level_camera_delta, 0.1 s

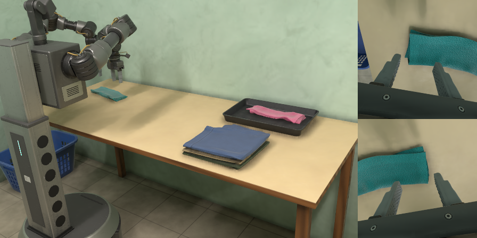R -408 677 2219, 1 100 -1, 68 -1 -73, 57. L -560 675 2382, 0 100 0, 68 0 -73, 57. Base. Camera 797, -2 39 92, 100 6 0

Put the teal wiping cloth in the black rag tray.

R499505500501500501500 L499506499500500499500 B500500500
